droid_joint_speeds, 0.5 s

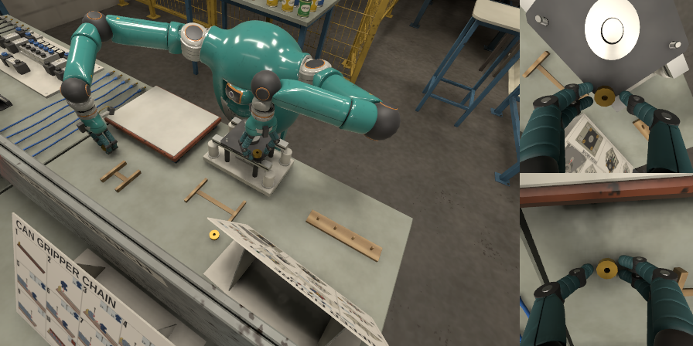R joints 92 89 -73 101 -84 80 132, 494 -379 17, 0 -1 -100, 14 99 -1, 35, tips 0 -27 146, 12 25 146, -12 25 146. L joints 113 74 -61 126 -69 97 -148, 383 166 155, 0 0 -100, -66 75 0, 37, tips 0 28 145, 12 -26 146, -12 -27 146. Torso joints 408. Base. Camera 914 345 765, -59 -18 -79, -40 91 8

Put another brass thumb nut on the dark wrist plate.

[0.00, 0.00, 0.00, -0.02, 0.02, 0.01, -0.02, 0.96, 0.000, 0.036, -0.011, 0.000, -0.029, -0.008, 0.000, -0.028, -0.008, 0.12, -0.16, -0.03, -0.43, -0.03, 0.18, 0.14, 0.70, 0.000, 0.000, 0.000, 0.000, 0.000, 0.000, 0.000, -0.003, 0.000, 0.000, 0.000, 0.000, 0.000]
